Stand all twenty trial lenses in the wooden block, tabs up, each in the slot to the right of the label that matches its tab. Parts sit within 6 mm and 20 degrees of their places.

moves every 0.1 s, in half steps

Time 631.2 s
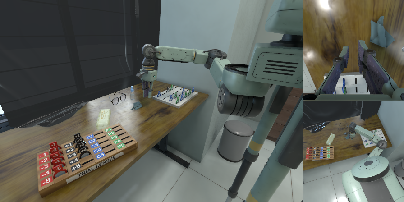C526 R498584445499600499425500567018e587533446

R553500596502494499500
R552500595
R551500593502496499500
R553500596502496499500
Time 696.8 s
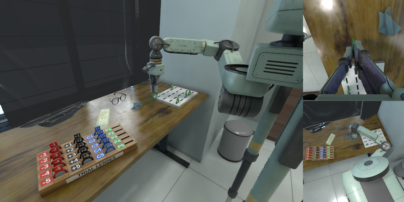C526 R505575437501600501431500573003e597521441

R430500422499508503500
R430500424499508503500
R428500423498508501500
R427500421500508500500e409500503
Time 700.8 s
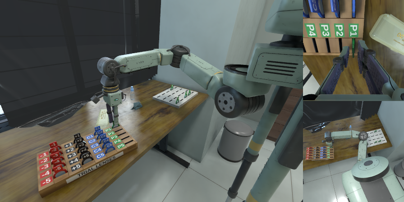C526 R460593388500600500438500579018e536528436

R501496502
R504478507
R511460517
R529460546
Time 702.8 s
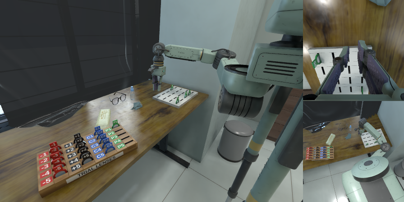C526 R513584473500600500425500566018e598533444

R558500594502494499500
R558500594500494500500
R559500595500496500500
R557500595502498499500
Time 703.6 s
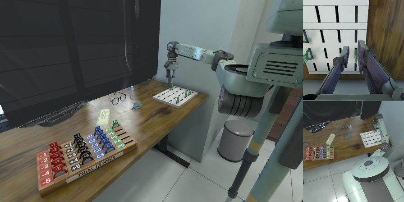C526 R539585514500600499422501563018e596535445

R537518566
R525524543
R512522523
R502512508
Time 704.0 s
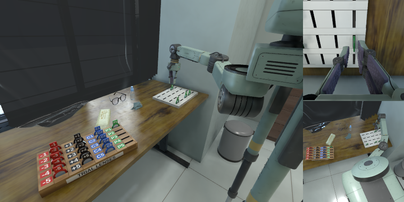C526 R544589522500600499422500563018e591538446

hold
hold
hold
R498514501
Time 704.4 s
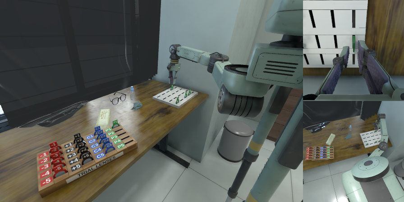C526 R544590522500600500422500563018e592538446

R499526503
R501530502
R500524500500498500482
R500514500
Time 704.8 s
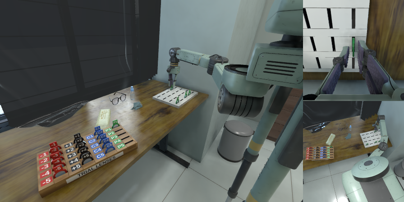C526 R544596522500600500422500562017e592541446

R500508500
hold
hold
hold
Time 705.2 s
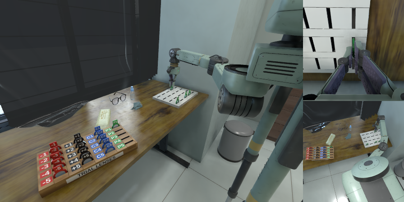C526 R544596523500600500422500562003e592541446

hold
hold
R500476500
R499448498
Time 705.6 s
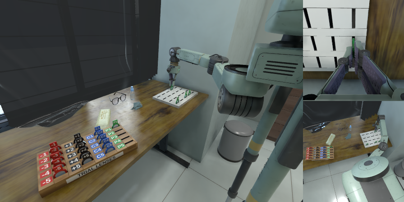C526 R544593523500600500422500562003e592541446

R493424488
R484414470
R468428444500502500500
R456452421
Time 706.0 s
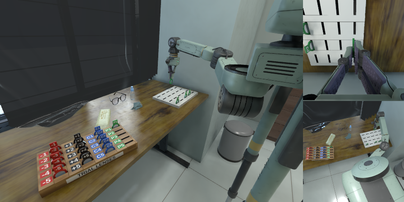C526 R539577513500600501422499563003e594532444

R449478407
R446492402498502501500
R443500401498506501500
R445500405496506500500
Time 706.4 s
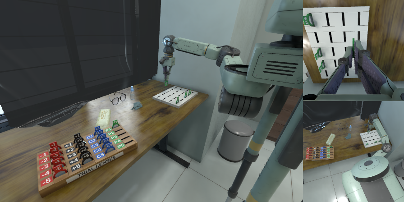C526 R529574495500600502424499565003e601529442

R443502401496506500500
R443502401498506501500e496500502
R443502401498508501500
R444502403498508501500
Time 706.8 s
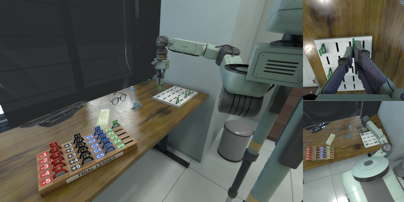C526 R515575471500600501428500569003e600528442

R443500401498508501500
R446500402498508501500
R444500403498508501500
R445502405498508501500
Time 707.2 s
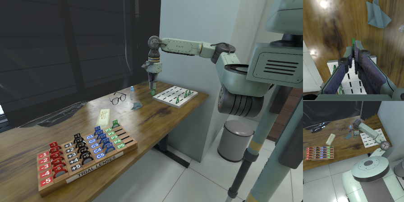C526 R503575449500600501432500573003e594525443

R444500403498508501500
R446500402498508501500
R445500405500506500500
R444500403500506500500
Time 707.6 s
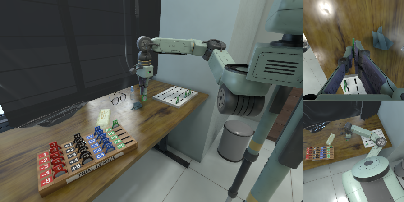C526 R491575428500600501436499577003e581521443

R448500405
R447500404498502501500
R444500403498502501500
R445502405498502501500e413506489
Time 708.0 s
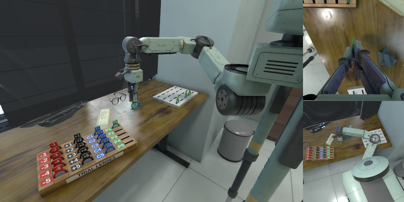C526 R479575406500600501438500578003e565517441

R445502405e409522489
R446502406e408514480
R454504418
R462508432
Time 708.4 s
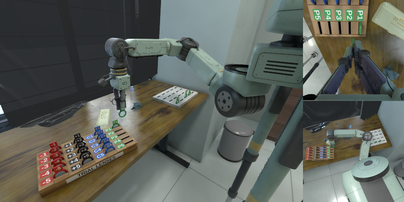C526 R469576389500600500438500578003e545519437

R473512453
R482514471
R493508488
hold
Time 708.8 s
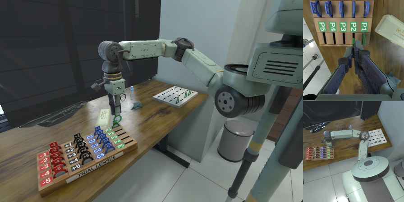C526 R465578381500600500438500578003e538520434

hold
hold
R500520500
R498540501
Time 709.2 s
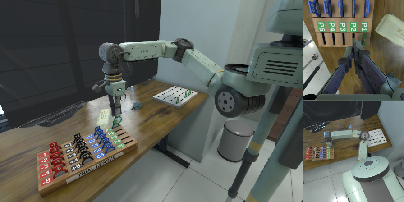C526 R465579382500600500438500578003e538520435

R498548501
R500544500500500500500
R502538499
R500530500
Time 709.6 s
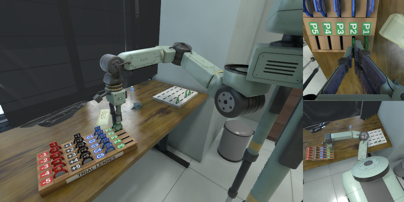C526 R465590382500600500438500579003e537525436

R500524500
R500518500500500500512
R500510500
hold
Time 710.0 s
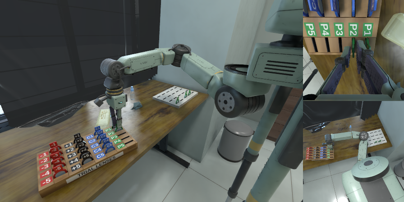C526 R465593382500600500438500579017e537527436

R500500500
hold
hold
hold
